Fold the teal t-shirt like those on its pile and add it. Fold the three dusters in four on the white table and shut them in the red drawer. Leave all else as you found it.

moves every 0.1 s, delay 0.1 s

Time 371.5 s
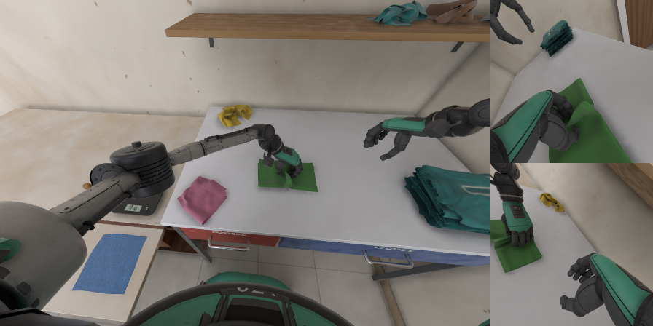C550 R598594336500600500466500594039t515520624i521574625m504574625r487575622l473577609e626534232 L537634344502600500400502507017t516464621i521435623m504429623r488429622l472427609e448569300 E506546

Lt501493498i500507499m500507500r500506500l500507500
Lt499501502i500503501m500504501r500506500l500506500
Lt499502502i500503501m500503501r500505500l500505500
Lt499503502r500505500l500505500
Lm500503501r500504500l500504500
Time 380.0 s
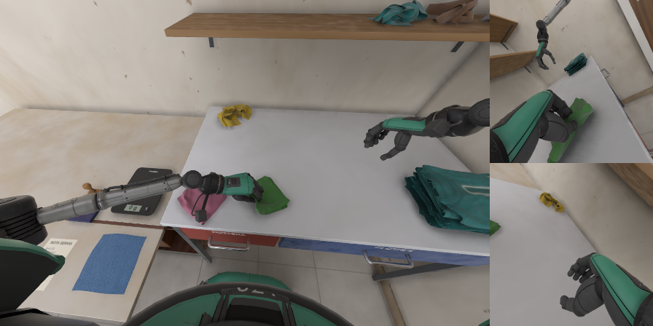C550 R598594335500600500466500594039t515520624i521574625m504574625r487575622l473577609e626534232 L505630314544590505411544490000t515456622i517442626m503446625r488451622l472449609e393574272 E506546

L499498499498498510500t502490496i503513496m501503498r500495500l500496500
L499497500498497513500t500505501i502501499m501496500r500493500l500494500
L499498499498497514500t498507502i501500499m500496500r500493500
L499498499498497514500t498514502i501494499m500490501r500493499l500489500
L499498499498496513500t499509502i501497500m500496501r500495500l500494500
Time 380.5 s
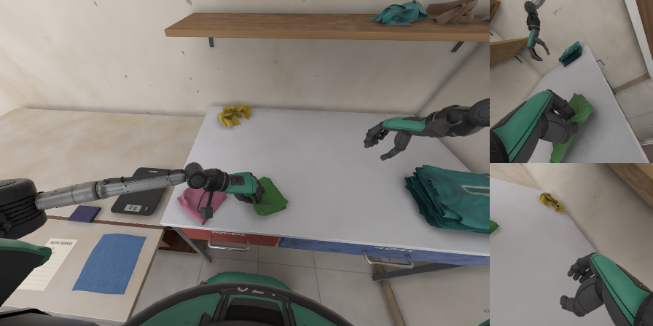C550 R598594335500600500466500594039t515520624i521574625m504574625r487575622l473577609e626534231 L503630313527596504405527485004t515462624i521442625m504442625r488444622l472443609e393569277 E506546

L499498499498496512500t500509500i500493500m500494500r500491500l500493500
L499497499497495512500t500501500i500498501m500499500r500495501
L499496500497495512500t500505499i500493500m500494499r500492500l500492500
L499497499497495511500t500501500i500499500m500498500r500498500l500497500
L499498498497495511500t500506500i500494500m500493500r500493500l500493500
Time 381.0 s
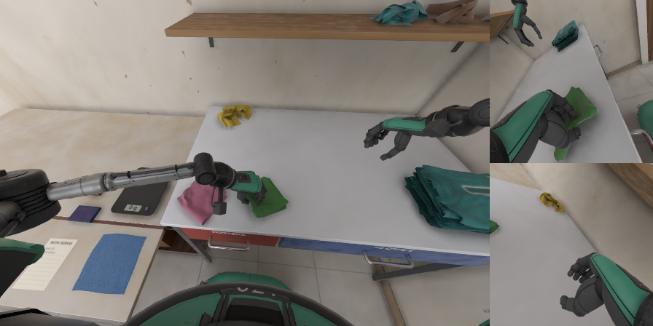C550 R598594335500600500466500594039t515520624i521574625m504574625r487575622l473577609e626534232 L502629313506600501403506476023t515472624i521434626m504435625r488434622l472432610e397568282 E506546

L499497498497495511500t500502500i500498500m500498500r500498500l500498500
L498497498497495511500t500507500i500493500m500493500r500493500l500493500
L497499497497495510500t500502500i500499500m500499500r500499500l500499500
L493501495498494508500t500507500i500494500m500494500r500494500l500494500
L490503492499494505500t500502500i500498500m500499500r500499500l500498500
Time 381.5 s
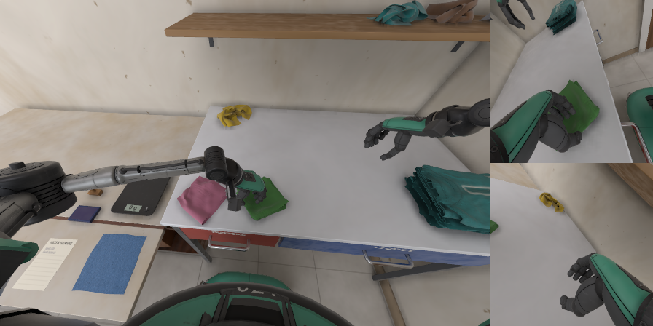C550 R598594335500600500466500594039t515520624i521574625m504574625r487575622l473577609e626534232 L500628312488599495406487468034t515478624i521429626m504429625r488428622l472426610e402568286 E506546

L486504490499493503500t500507500i500493500m500493500r500493500l500493500
L485504489499493502500t500506500m500494500l500494500
L484503490i500495500m500495500r500495500
L485502491
L486501492
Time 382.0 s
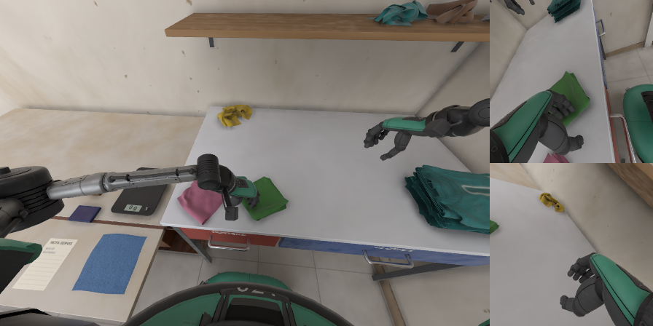C550 R598594335500600500466500594039t515520624i521574625m504574625r487575622l473577609e626534232 L493629307485599493410483459050t515485624i521421626m504421625r488421622l472418610e398568283 E506546

L488499493
L490492494
L492484495
L494476497
L495472499500499500500e493485501
